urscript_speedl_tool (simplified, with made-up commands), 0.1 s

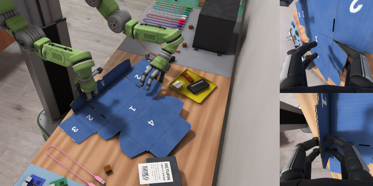R -217 831 783, -7 97 24, 73 22 -65, 0, tips 18 -11 144, 18 2 140, -18 3 141, -18 -10 144. L 65 812 826, -43 70 -56, 48 71 52, 51, tips 18 34 147, 18 -33 146, -18 -33 146, -18 34 147. Base. Camera 891, 2 72 69, 100 -3 0

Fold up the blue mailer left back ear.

right: speedl(in_tool([0.012, 0.004, 0.049, -0.01, -0.39, 0.10]), a=5)
right: rq_move(255)
right: set_thumb([0.000, 0.000, 0.000])
right: set_index([0.000, 0.000, 0.000])
right: set_middle([0.000, 0.000, 0.000])
right: set_ring([0.000, 0.000, 0.000])
left: speedl(in_tool([0.003, -0.106, 0.103, -0.53, 0.03, 0.07]), a=5)
left: rq_move(154)
left: set_thumb([0.000, 0.000, 0.000])
left: set_index([0.000, 0.000, 0.000])
left: set_middle([0.000, 0.000, 0.000])
left: set_ring([0.000, 0.000, 0.000])
set_base([0.000, 0.000, 0.00])
